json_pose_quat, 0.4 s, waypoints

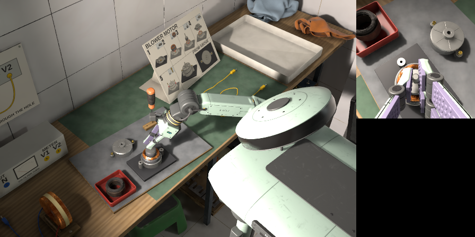R 628 60 978, 34 46 -82, 82 -58 1, 7. Base. Camera -247 676 2148, 54 -47 -70, -65 -76 0
{"arm": {"position": [0.628, 0.060, 0.978], "rotation": [0.133, -0.847, -0.440, -0.269], "gripper": 0.007}, "base": [0.000, 0.000, 0.000]}

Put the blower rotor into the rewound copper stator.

{"arm": {"position": [0.628, 0.060, 0.954], "gripper": 0.000}}
